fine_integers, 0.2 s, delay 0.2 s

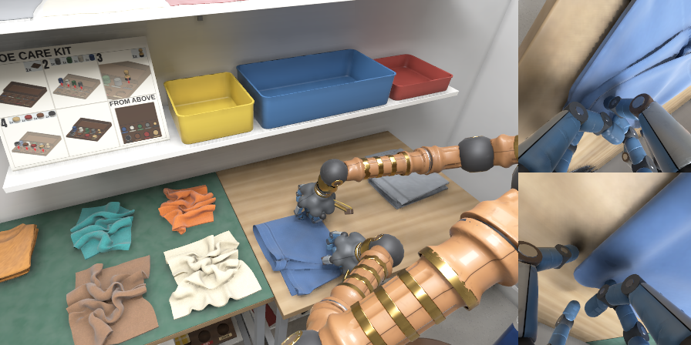R 636 305 26, 31 6 -95, 1 100 6, 54, tips 0 -62 179, -21 0 142, 0 12 179, -72 0 179. L 445 308 24, 59 5 -81, 1 100 6, 54, tips 0 12 179, -21 0 142, 0 -62 179, -30 0 179. Base. Camera -84 773 920, 72 -28 -64, -36 -93 1
63552,30548,2582,351,28244,884,5448,0,-6235,17899,-2057,5,14196,-43,1173,17863,-7183,4,17893,44495,30770,2374,369,25148,770,5403,0,1166,17860,-2050,0,14211,-6,-6197,17886,-2990,0,17884,0,0,0

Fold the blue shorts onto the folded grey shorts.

63606,30527,2496,354,28245,865,5468,0,-6248,17879,-2034,1,14229,-6,1187,17858,-7181,4,17863,44496,30810,2076,361,25156,752,5454,0,1274,17916,-2060,0,14212,-6,-6230,17891,-3044,0,17879,1,0,-3
